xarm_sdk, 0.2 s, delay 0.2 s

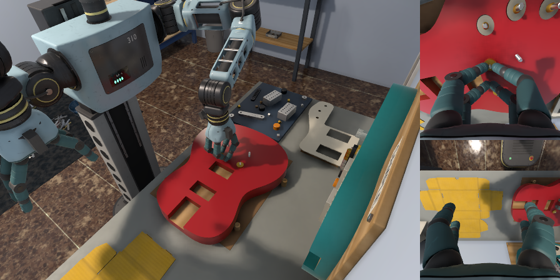R 353 -362 321, 0 0 -100, 0 100 0, 112, tips 19 -66 131, 19 66 131, -19 66 131, -19 -66 131. L 439 27 65, 9 -2 -100, 25 97 0, 4, tips 18 10 130, 19 -10 130, -19 -6 130, -19 6 130. Base. Camera 777 -415 684, -47 53 -71, 80 60 -7
right.set_servo_cartesian([353.3, -361.5, 320.7, 179.9, 0.0, -180.0])
right.set_gripper_position(850)
right.move_thumb(18.6, -65.9, 131.1)
right.move_index(18.6, 65.8, 131.2)
right.move_middle(-18.6, 65.7, 131.2)
right.move_ring(-18.6, -65.8, 131.2)
left.set_servo_cartesian([438.5, 27.0, 64.9, 179.8, 5.0, 165.3])
left.set_gripper_position(32)
left.move_thumb(18.4, 10.3, 129.8)
left.move_index(18.6, -10.1, 129.8)
left.move_middle(-18.6, -5.5, 129.9)
left.move_ring(-18.6, 5.5, 129.9)
base.move(0.0, 0.0, 0.0)

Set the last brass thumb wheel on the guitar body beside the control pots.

right.set_servo_cartesian([353.7, -361.4, 320.8, 179.9, -0.1, -180.0])
right.move_thumb(18.6, -65.8, 131.2)
right.move_index(18.6, 65.7, 131.2)
right.move_ring(-18.6, -65.7, 131.2)
left.set_servo_cartesian([427.6, 14.8, 61.3, 180.1, 5.2, 109.3])
left.set_gripper_position(4)
left.move_thumb(18.5, 2.3, 126.5)
left.move_index(18.6, 1.9, 124.6)
left.move_middle(-18.6, 6.7, 123.6)
left.move_ring(-18.6, -6.6, 123.6)
